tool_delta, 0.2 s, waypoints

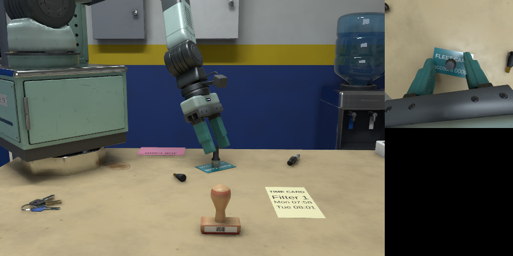R 57 228 845, 35 90 -27, -61 0 -80, 50. Camera 282, 0 21 98, 100 0 0

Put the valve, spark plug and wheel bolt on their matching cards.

R518493480503500495500
